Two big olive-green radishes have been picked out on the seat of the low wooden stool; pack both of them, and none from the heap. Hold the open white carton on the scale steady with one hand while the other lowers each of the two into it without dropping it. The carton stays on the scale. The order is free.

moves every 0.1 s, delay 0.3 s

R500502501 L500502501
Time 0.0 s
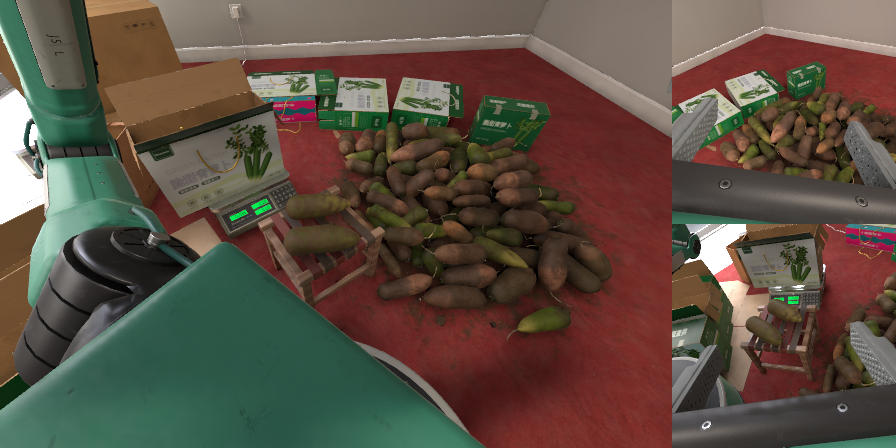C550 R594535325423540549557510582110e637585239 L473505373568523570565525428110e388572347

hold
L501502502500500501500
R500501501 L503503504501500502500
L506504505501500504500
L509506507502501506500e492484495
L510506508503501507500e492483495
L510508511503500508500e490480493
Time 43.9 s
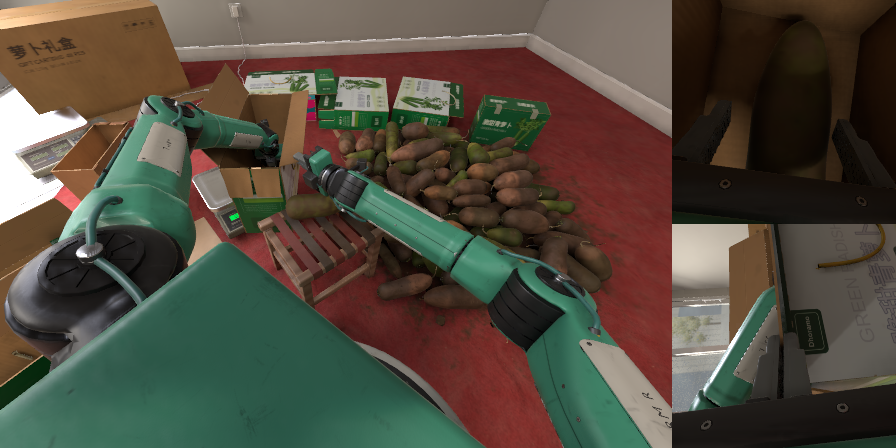C550 R472609396434514574521598500002e570592287 L440669467499586550600500503088e419571365

L501462496
L500454494499500500500
L500450493
L500449490499501501500
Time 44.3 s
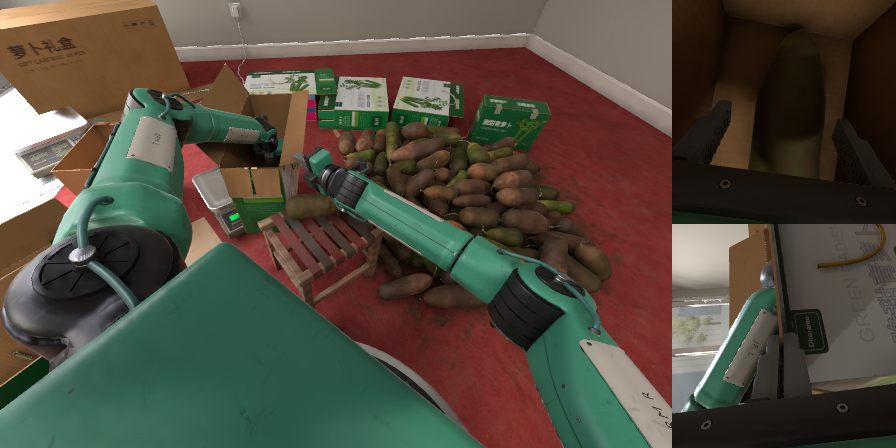C550 R472608396434514574521598500002e570592287 L440661466499586550600500503088e414566364

L501450486499502501500
L501451482499503501500e472485481
L501453479499503501500e475488483
L501454476498503502500
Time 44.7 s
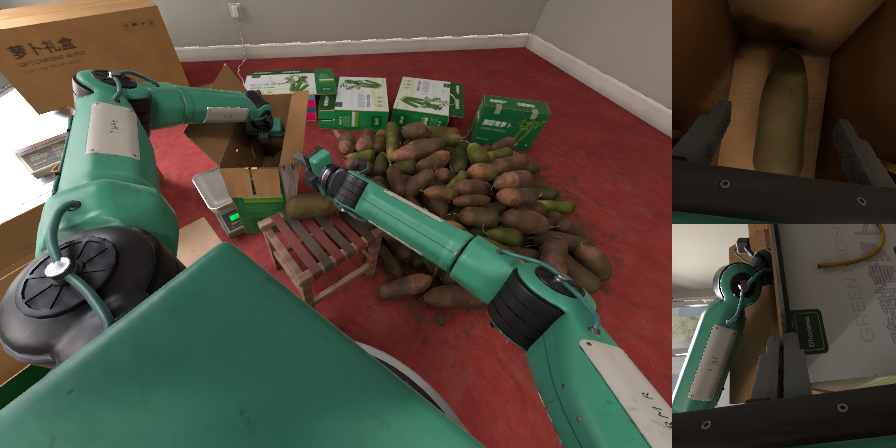C550 R472608396434514574521598500002e570592287 L440640463499587550600500502088e403556359

L501455473498505503500
L502457470497508504500
L504461468495510505500
L505468466494512507500
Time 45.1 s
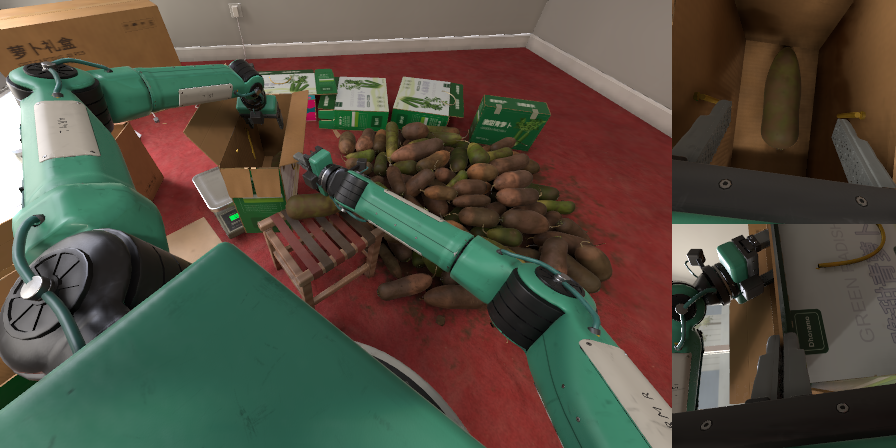C550 R472608396434514574521598500002e570592287 L440618454499587549600502498088e392552351

L505475466494515508500
L505480467493516508500
L506483468493516508500
L506485468493516509500
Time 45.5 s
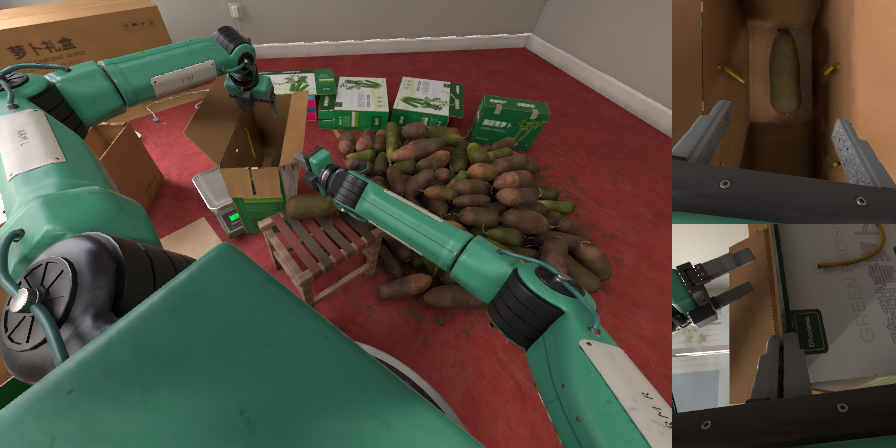C550 R472608396434514574521598500002e570592287 L442601440499590544598509484088e384553344

L505485468493516509500
L505484468493516509500
L505485470493515508500
L505487473493514507500
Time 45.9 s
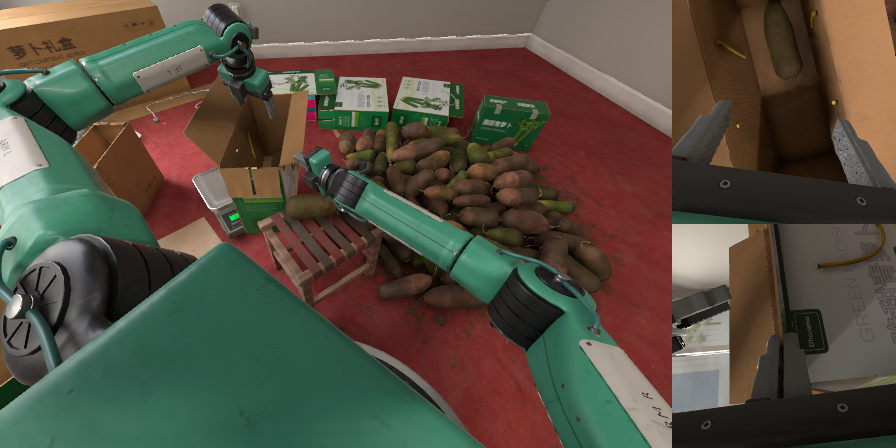C550 R472608396434514574521598500002e570592287 L444592426497593537590518461088e381554341

L504490477494512506500
L503493483496509505500
L503496489497506503500
L502499495498503502500
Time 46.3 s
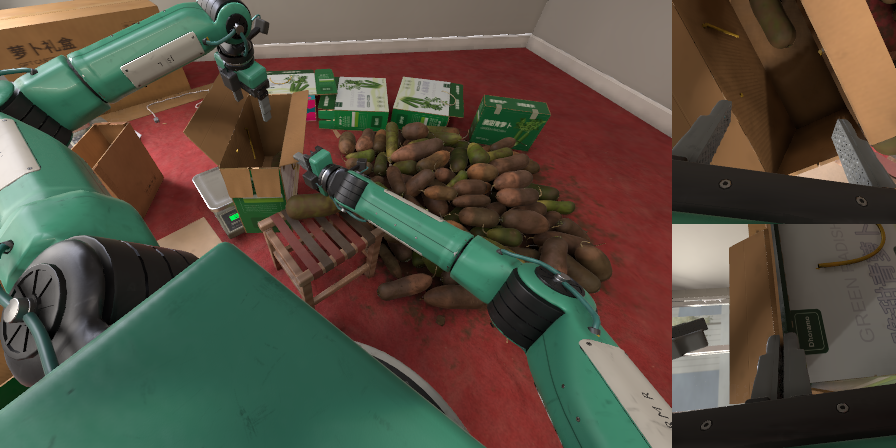C550 R472608396434514574521598500002e570592287 L447584413494595529577524440088e380554340

hold
L500502500
hold
R500501500500500500540
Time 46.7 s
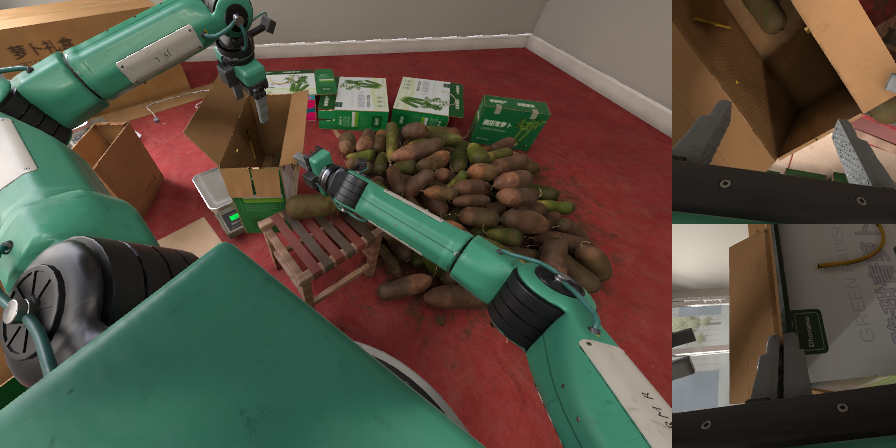C550 R472608396434514574521598500002e570592287 L448581407491596526569525432088e380553341

R500501500500500500540
R499501500500500501540
R500503501500500501521
hold
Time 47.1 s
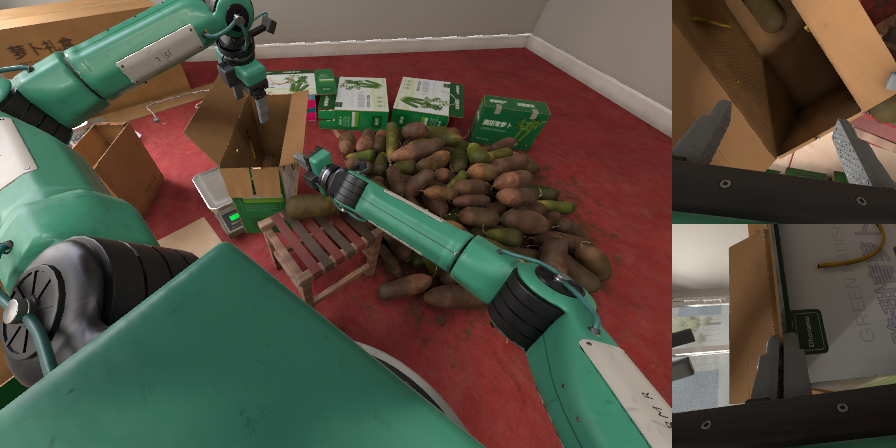C550 R472608396434514574521598500003e571592287 L448581407491596526569525432088e380553341

hold
hold
hold
hold
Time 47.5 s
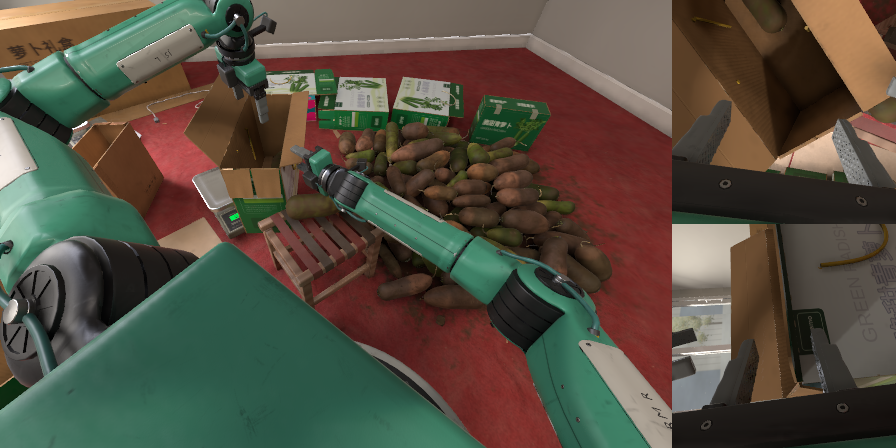C550 R472608396434513574520598501046e570592287 L448581407491596526569525432088e380553341

hold
hold
hold
hold
R506501494 L500502501500500500506
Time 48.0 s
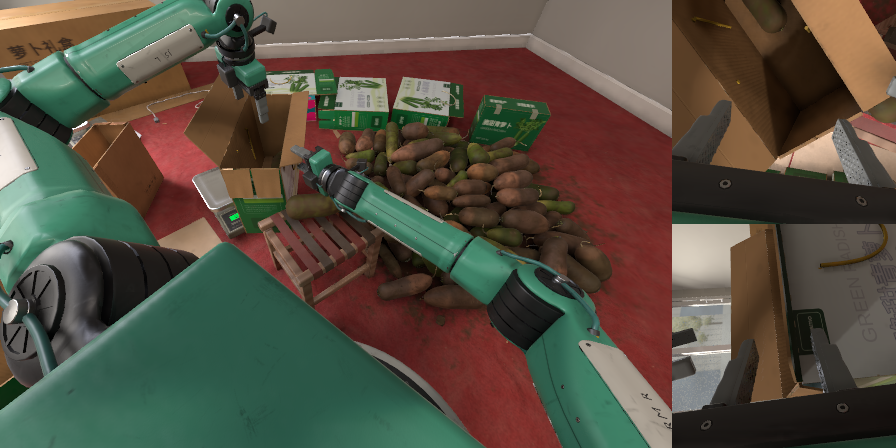C550 R472608396434513574520598501046e570592287 L448581407491596526569525432088e380553341

R513500487
R520498480e530514486
R524497475e533519481
R528497470e535523476
R531496467e535525472 L501502500499500500500
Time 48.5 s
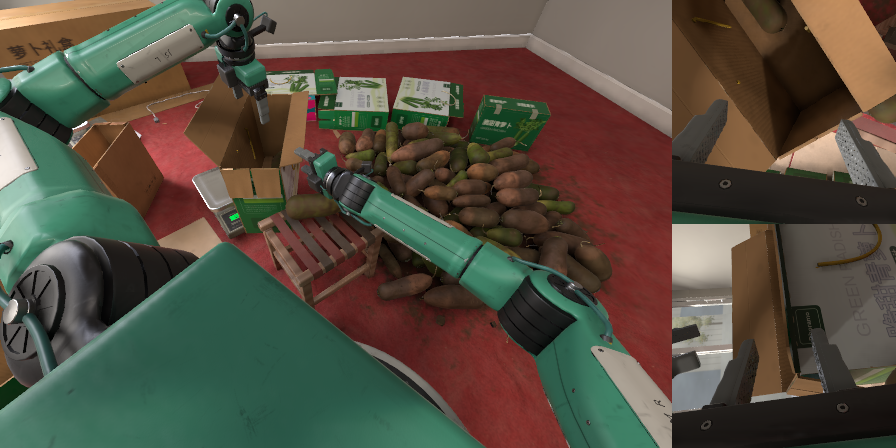C550 R476608392434513574520598501046e575594286 L448581407491596526569525432094e380553341

R533496467e535522470 L507503496498503502500
R535495468 L514503492497506504500
R535495468 L522504487496508506500
R535495469e539499473 L527505483495510508500e517484515
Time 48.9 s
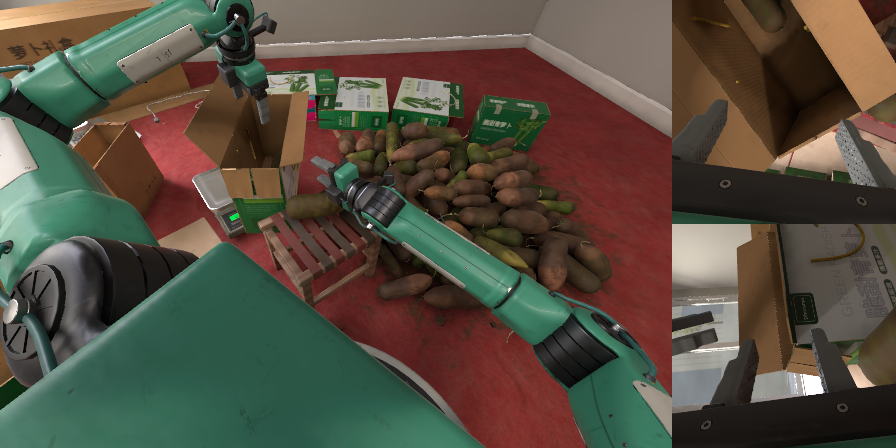C550 R488605379434513574520598500046e589604276 L448581407491596525569524432094e380553341

R535495470 L532505480493513509500e522480518
R534495471 L535503478493514510500e527478520
R531496474 L537505477493514510500
R527497478 L537505477493514510500
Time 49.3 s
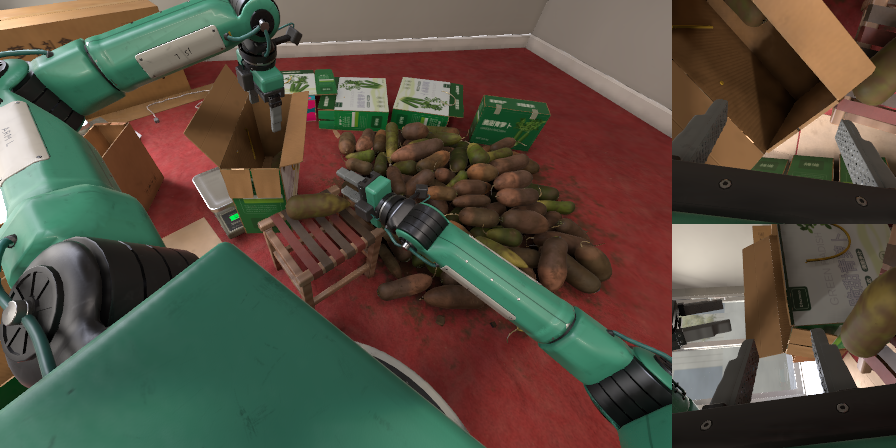C550 R503603365434513574520598501046e605608263 L458582400484596521556526422094e385549346

R520498483 L538510477492514510500
R514499488 L538516478492514510500
R507500495500500499500 L537527481493512509500e541486519
R503501499 L533537484495510507500
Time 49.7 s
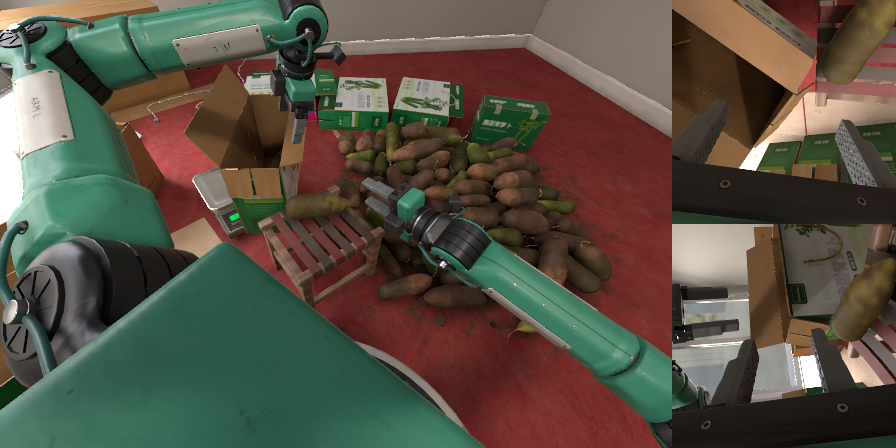C550 R516600355434513574520598500046e618606252 L474583391474595515534524409094e398540355

L529544488496507505500
L525548491497505503500
R499502501 L515546494498504502500
L505540497
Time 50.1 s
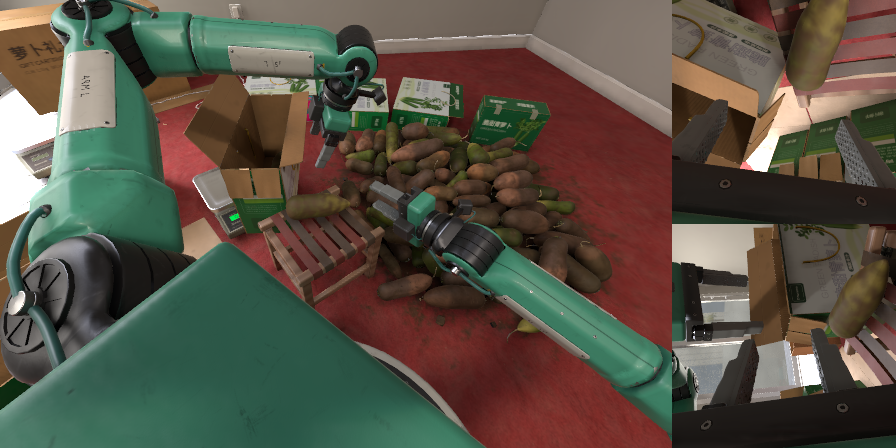C550 R519600352434514574521598501046e622605249 L489595382464592512515519403094e415535363

L497532499499501500500
L495522500e497503500
L496512501
L498505501
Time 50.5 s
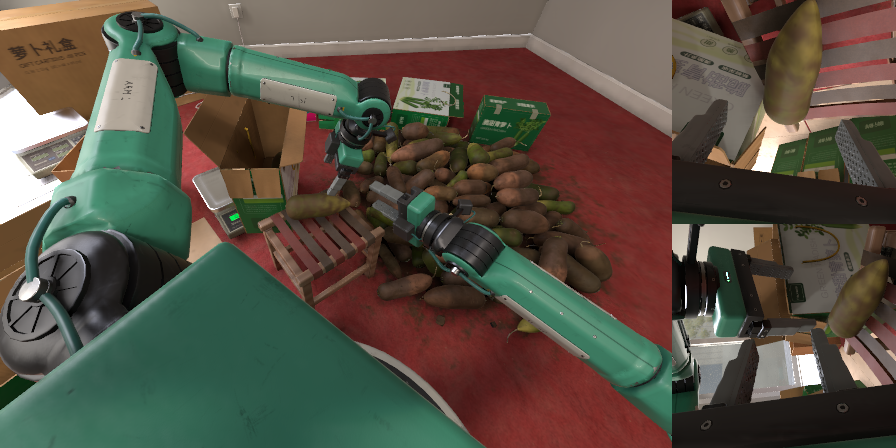C550 R518600352434514574521598501046e622605248 L494613380461591512511517402094e426540368

hold
hold
L498508501
L495516502500499500500
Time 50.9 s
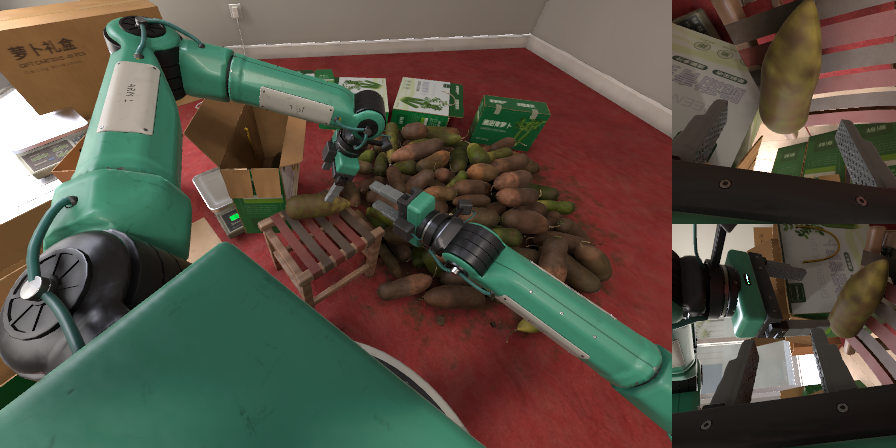C550 R518600352434514574521598501046e622605249 L493617380461591512510517402094e425542368

L492525504500498500500
L490530504501497500500
L488533503
L487532503500499500500
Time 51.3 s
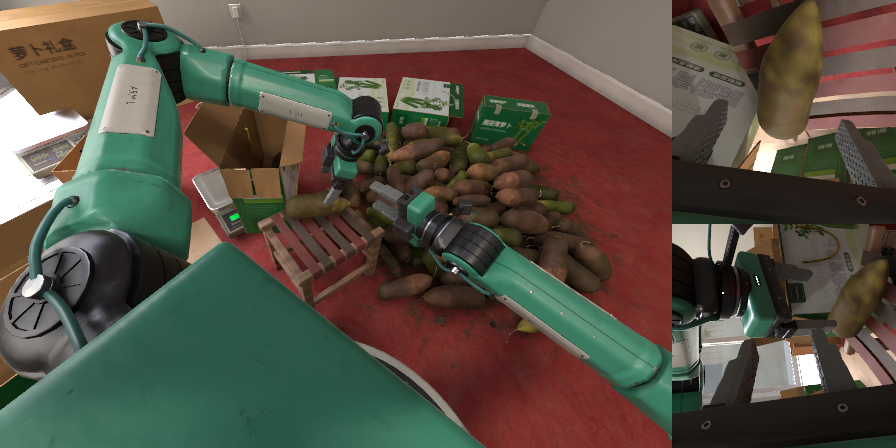C550 R518600352434514574521598501046e622605249 L491621380461591511511517402094e425543368

L489528502
L490525501
L492519500
L494514500
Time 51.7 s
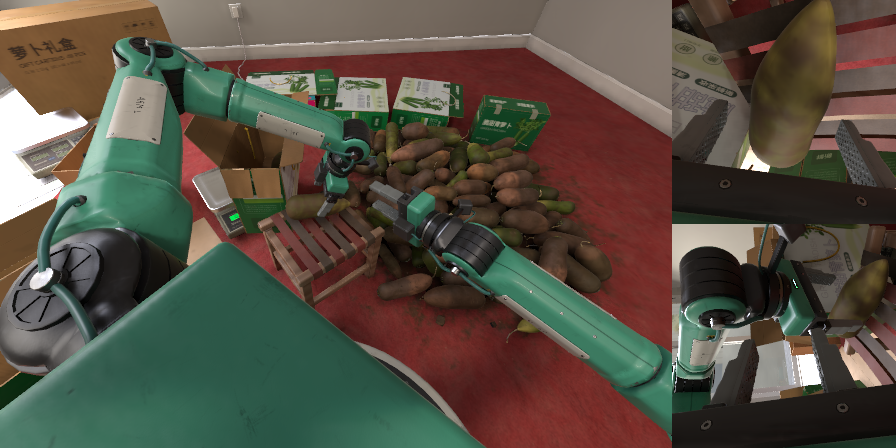C550 R518600352434514574521598501046e622605249 L486634382461591511514517402094e423548368

L498508501
hold
L500502500
hold
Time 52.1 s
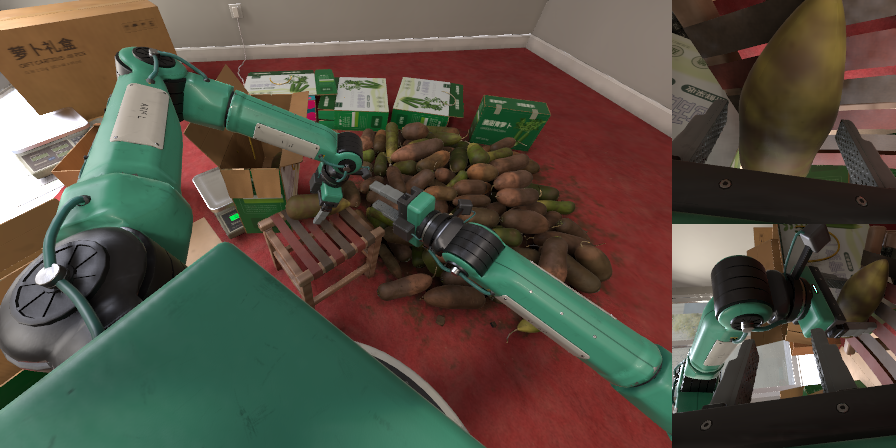C550 R518600352434514574521598501046e622605249 L483641382461591511514517402094e421552368

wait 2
L500502501500500500460
L500502501500500500460
L500502500500500500460
L500502500500500500490
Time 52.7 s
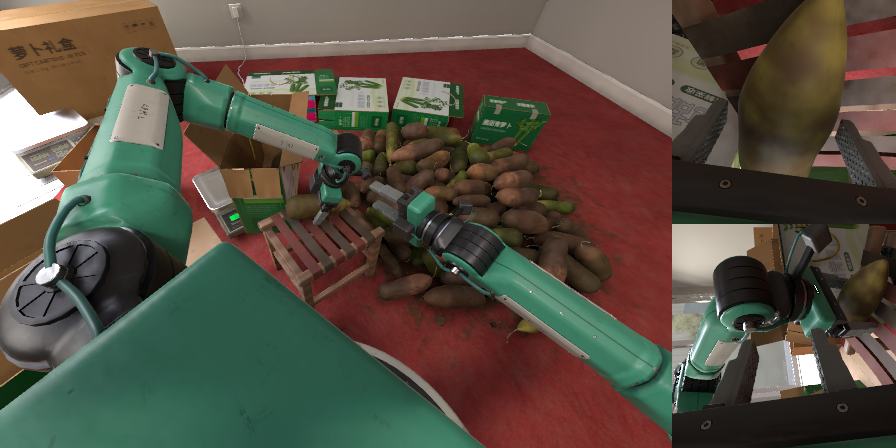C550 R518600352434514574521598501046e622605248 L483641382461591511514518402094e421552368

L500502500500500500490
L500502500499500500490
Le501497500
hold
hold
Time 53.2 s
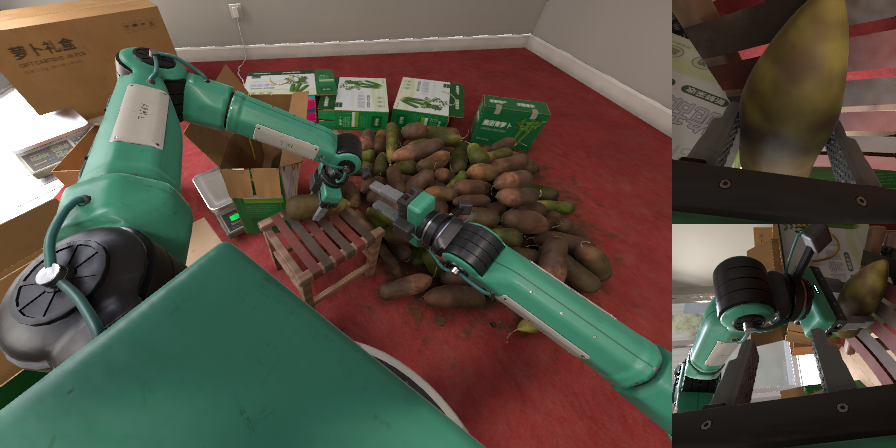C550 R518600352434514574521598501046e622605248 L483641382461591511514518403070e421552368

hold
hold
L504493498
L509483495
L515472492
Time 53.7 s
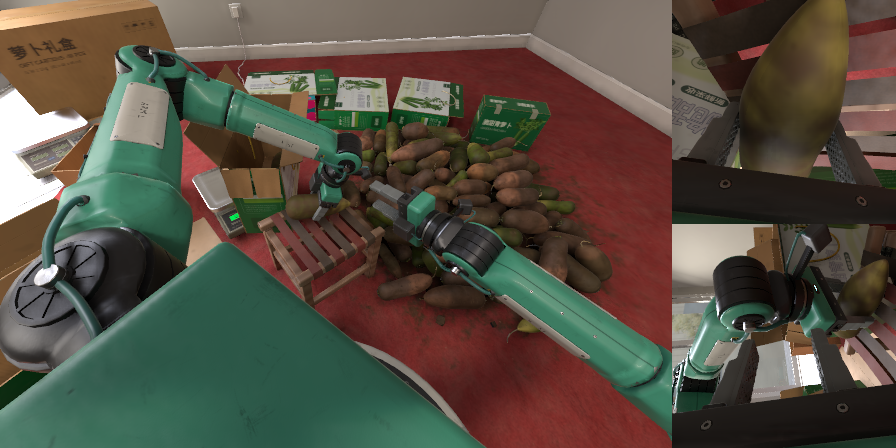C550 R518600352434514574521598501046e622605249 L483641382461591511514518403070e422551368

L517464490
L516457489500498500500e507480500
L512452488500497500500e502477498
L498452489500494500500e490480494
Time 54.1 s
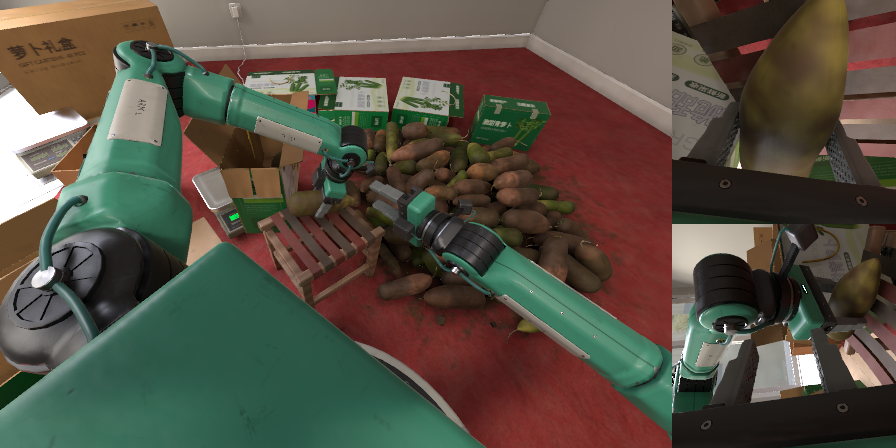C550 R518600352434514574521598501046e622605248 L487634379461592511514517402070e423549368

L484454491499490500500
L473456493499487499500
L468459495499486499500
L466462498499484498500
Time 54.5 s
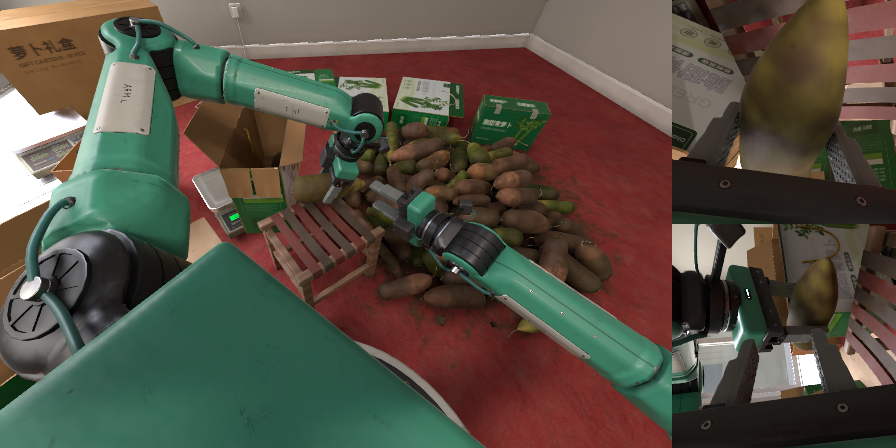C550 R518599352434513574521598501046e622605248 L491614374461592509518517403070e422541367

L467465502499483498500
L469473507499482498500
R499502502 L472482513499481499500
R493503507e496498507 L476493520498481499500
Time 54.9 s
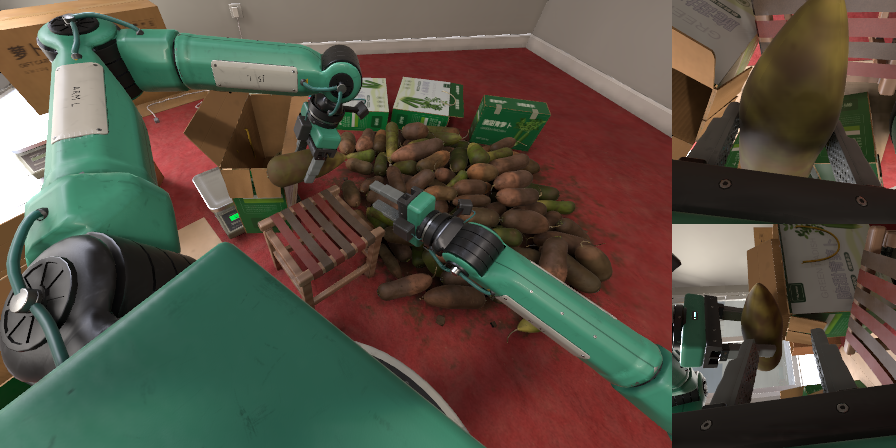C550 R518600352434514574521598501046e622605248 L478596372463593500538515409070e407540360

R486504512 L480500524498482498500
R478506519 L481504526499482498500
R472507524 L483504526499482498500e491502494
R467507528500500501500 L483505526499482498500
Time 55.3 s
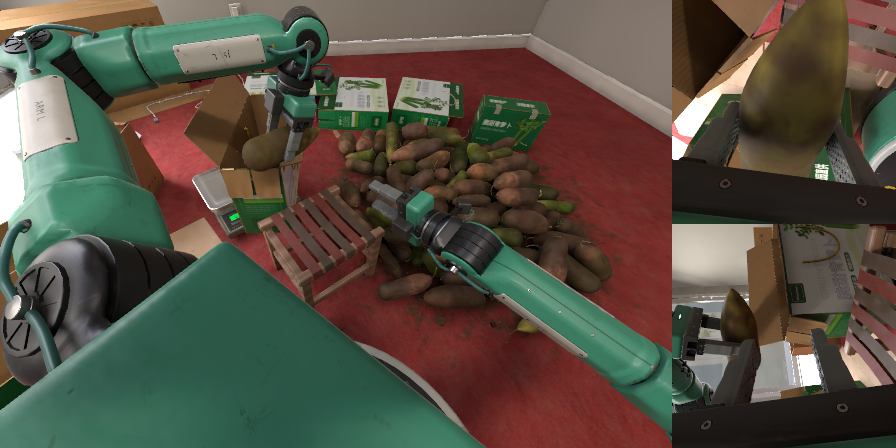C550 R517600353434514574521598501046e621605250 L466587377467594489562512422070e397543354

R464508530e465503529 L483504527499482498500
R463508532e463499530 L483505527499482498500
R464508533 L484505527499482498500
R464509534 L484505527499482498500
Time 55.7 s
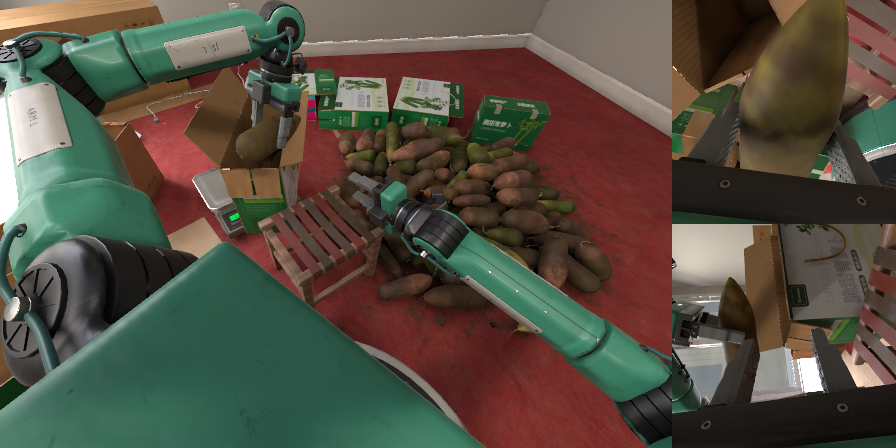C550 R506602363433513574520598501046e610608259 L459589387475594479581509442070e393544352

R466509535 L484505527499482498500
R471507531 L484504527499482498500
R476506527e472484521 L484504527499482498500
R482505521e479485516 L486504524499484498500
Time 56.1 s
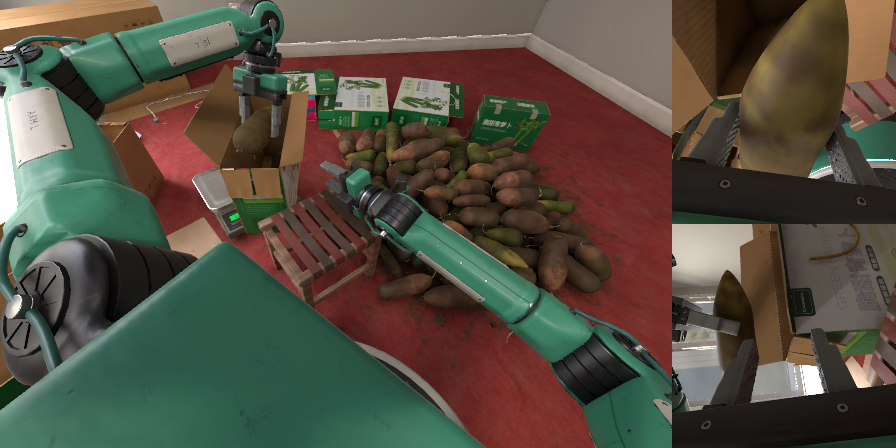C550 R490605376433513573520598501046e593607272 L451591399485595472594505466070e392546351

R487504515e484490511 L488504521500487498500
R494504508499500500500e492495505 L492503516500491499500
L494502511500493500500
L497501506500496500500
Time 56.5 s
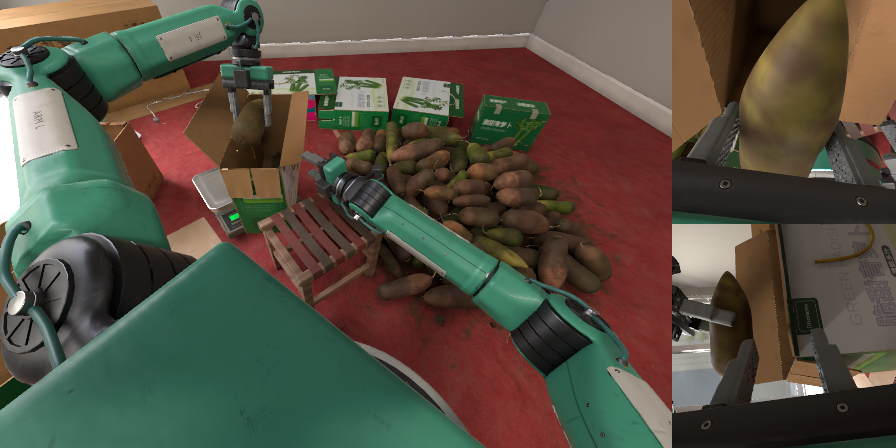C550 R479607388433513574520598501046e580601280 L445593409496595468600501492070e393546352

hold
hold
L500501500499500500500
hold
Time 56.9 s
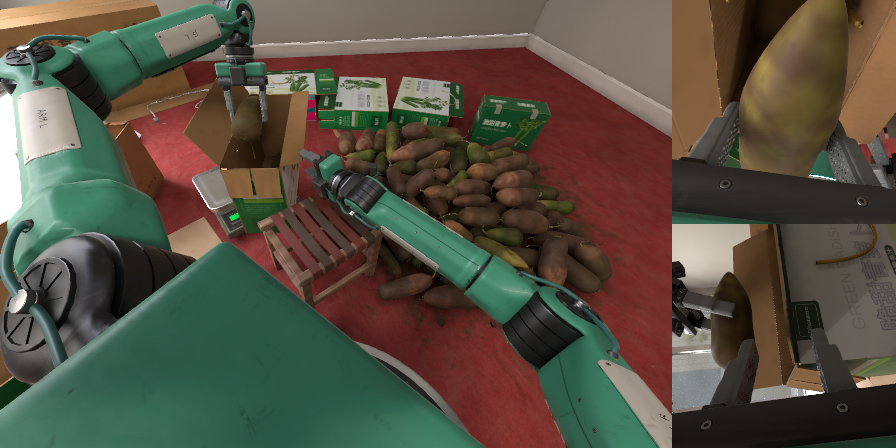C550 R478607390433513573520598501046e578600282 L442593414500595468600500503070e394546353

L500501501
Re501496502
Re503493503
Re504491503
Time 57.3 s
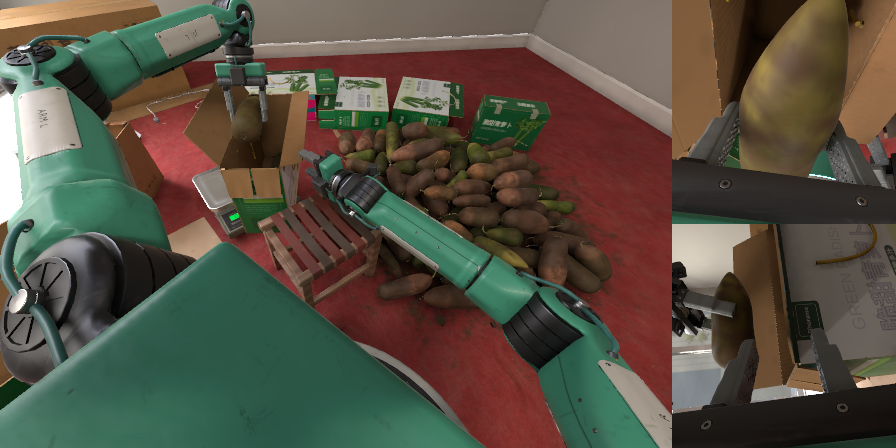C550 R478607390433513573520598501046e578600282 L442593414501595467600500503070e394546353

R499502500e502492503
R498501502e499494503
R496503505e495497503
R493504508e491496504
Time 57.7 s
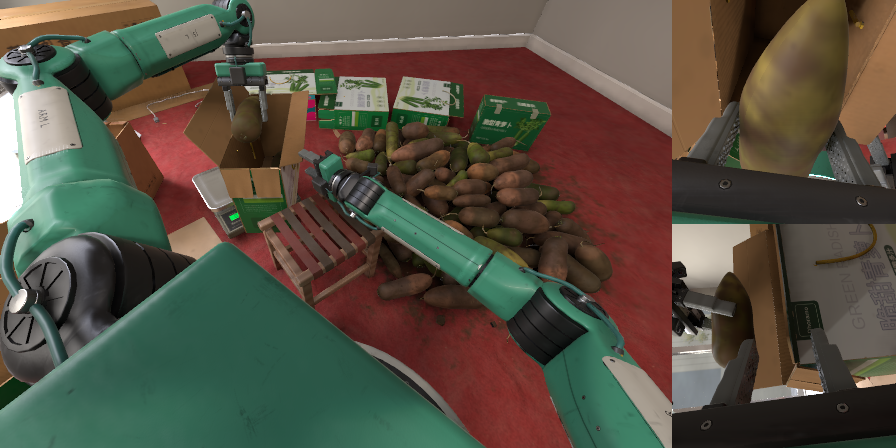C550 R478607390433513573520598501046e579598283 L442593414501595467600500503070e394546353

R492504510e488495506
R492503510e487495506
R492503510e488495504
R494503508e490494504
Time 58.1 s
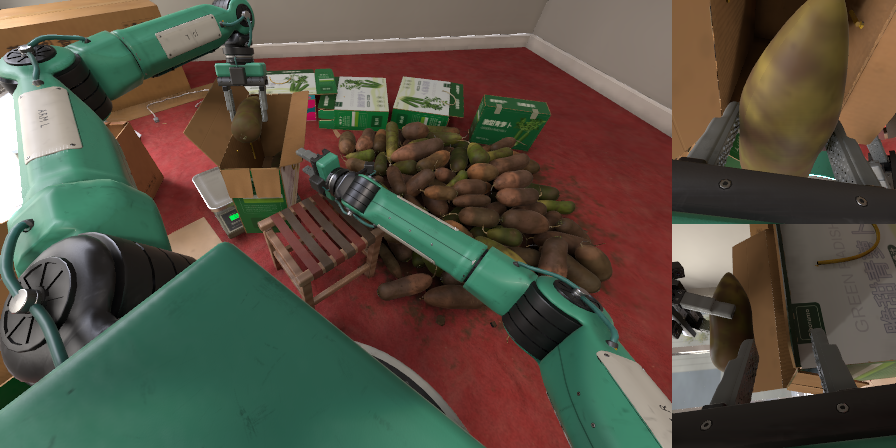C550 R476607392433513573520598501046e577596284 L442593414501595467600500503070e394546353

R495503506e493495504
R498503504e496498502
Re498499501
hold
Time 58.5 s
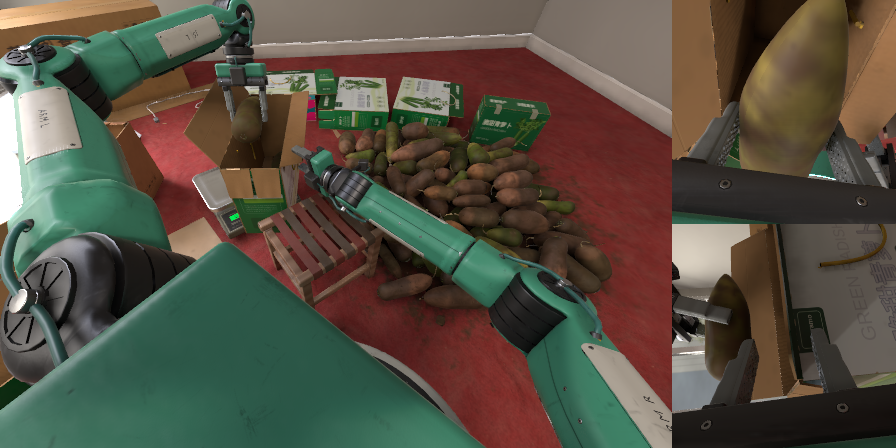C550 R473608396433513573520598501046e571594286 L442594414501595467600500503070e394546353

hold
R500502500500500500460
R500501500500500500460
R500502501500500500460
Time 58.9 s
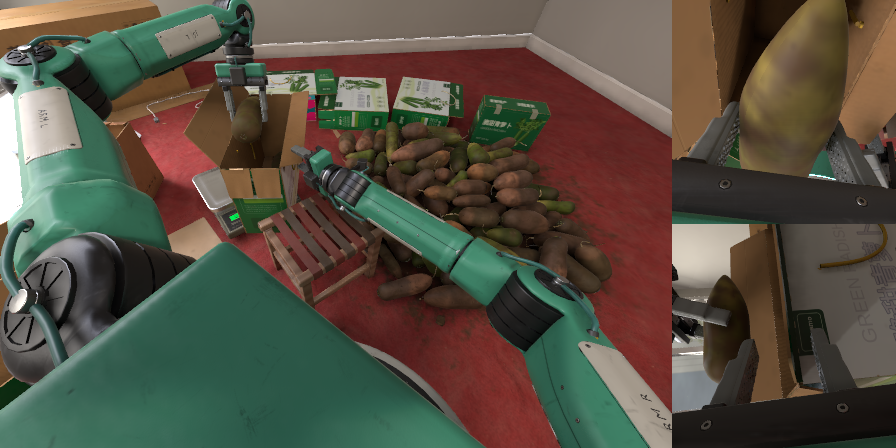C550 R472608396433513573520598501046e570593287 L442594414501595467600500503070e394546353

R500502501500500500479
hold
hold
hold
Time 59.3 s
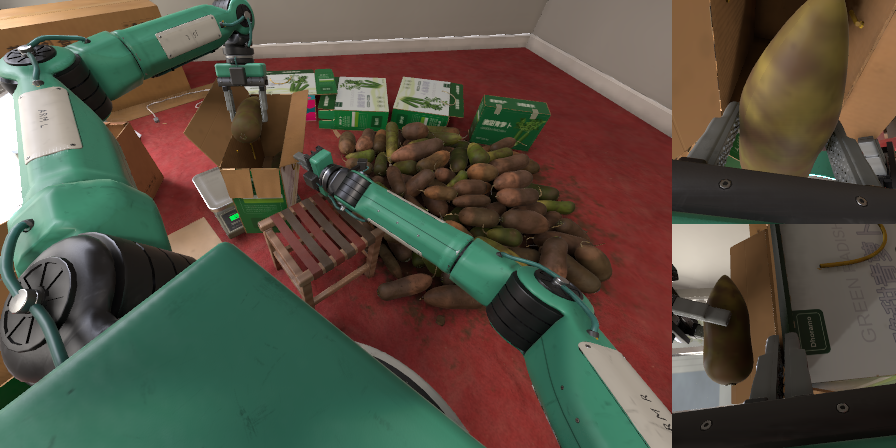C550 R472608396433513573520598501003e570593287 L442594414501595467600500503070e394546353

hold
hold
hold
R499500500
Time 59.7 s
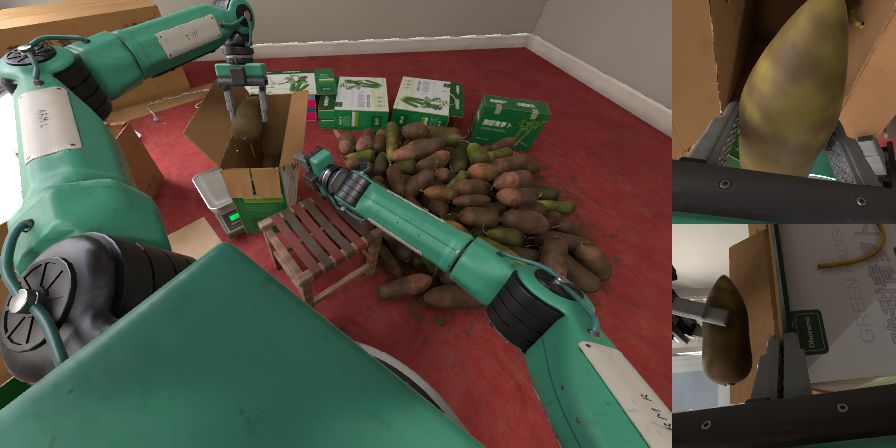C550 R472609396434514573521598501002e570593287 L442594414501595467600500503070e394546353

hold
hold
hold
hold
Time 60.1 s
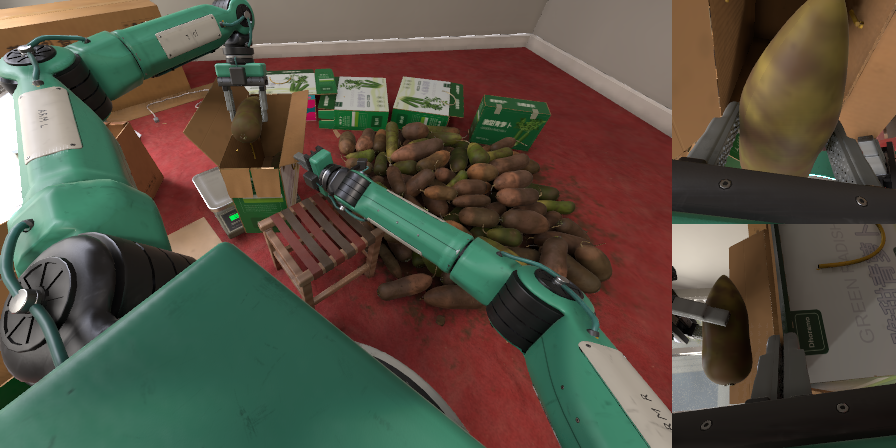C550 R472608396434514574521598501002e570593287 L442594414501595467600500503070e394546353

hold
hold
Le500496499
Le501490499
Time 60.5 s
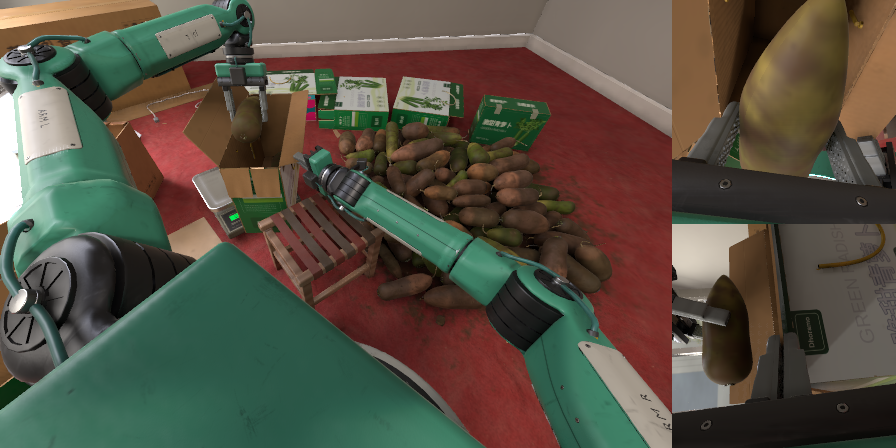C550 R472608396434514574521598501002e570593287 L442594414501595467600500503070e394546353

Le501487498
Le501488498
Le502488499
Le503485499
